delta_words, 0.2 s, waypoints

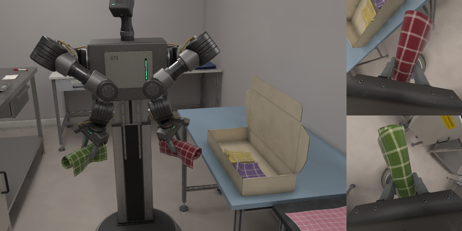R -343 600 1260, -37 90 23, -73 -44 52, 45. L 10 600 1309, 29 90 33, -52 44 -73, 45. Base. Camera 776, 0 34 94, 100 1 0

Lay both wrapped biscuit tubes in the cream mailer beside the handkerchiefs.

R right 0 close 4 L right 0 close 5 B509500500
